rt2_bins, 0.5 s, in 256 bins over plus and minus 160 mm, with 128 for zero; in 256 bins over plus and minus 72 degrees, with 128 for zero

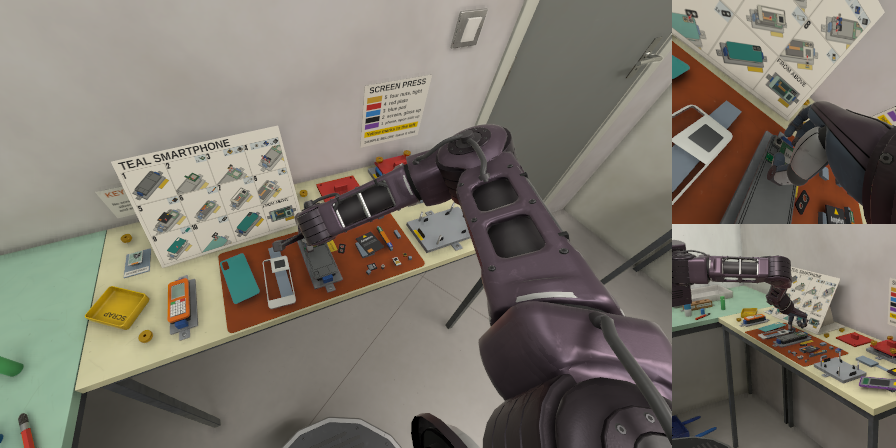R 550 -106 35, 5 -1 -100, 100 -5 5, 16, tips 14 20 90, 14 59 91, 5 36 62, -8 34 56, -17 33 50. Base. Head -20 49. Camera 125 -29 580, 62 -23 -75, -34 -94 0

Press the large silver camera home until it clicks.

0 122 128 112 128 126 128 204 128 128 128 128 128 128 128 128 128 128 128 128 128 128 128 128 128 128 128 128
